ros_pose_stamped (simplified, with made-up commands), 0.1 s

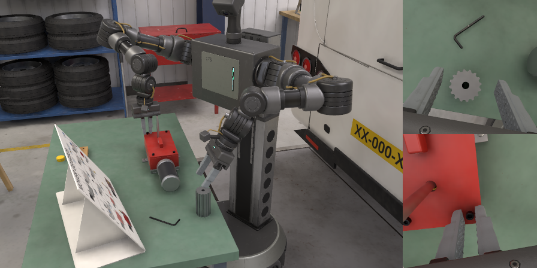R 431 -136 930, 0 0 -100, 91 -41 0, 15. L 563 339 977, 46 -26 -85, -50 -87 0, 65. Base. Camera 1261 1070 1633, -62 -65 -45, -72 69 -1
right_pose: {position: {x: 0.4310, y: -0.1358, z: 0.9304}, orientation: {x: -0.839, y: -0.544, z: -0.001, w: 0.000}}
right_gripper: {position: 0.0151}
left_pose: {position: {x: 0.5627, y: 0.3390, z: 0.9771}, orientation: {x: 0.929, y: -0.249, z: 0.265, w: 0.072}}
left_gripper: {position: 0.0646}
base: {forward: 0.0000, left: 0.0000, turn_left: 0.000}

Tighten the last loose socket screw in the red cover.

right_pose: {position: {x: 0.4313, y: -0.1360, z: 0.9299}, orientation: {x: -0.683, y: -0.731, z: 0.000, w: 0.001}}
right_gripper: {position: 0.0233}
left_pose: {position: {x: 0.5629, y: 0.3395, z: 0.9765}, orientation: {x: 0.929, y: -0.249, z: 0.265, w: 0.072}}
